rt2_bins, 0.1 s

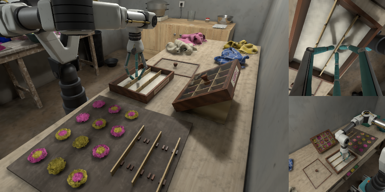R 370 169 40, -1 -2 -100, -100 -5 1, 21, tips 0 -16 200, 14 8 200, -15 8 200. Base. Camera 879 -474 472, -48 68 -56, 82 57 -1

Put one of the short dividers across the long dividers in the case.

0 131 124 137 128 128 129 226 128 128 128 128 128 128 128 128 128 128 128 128
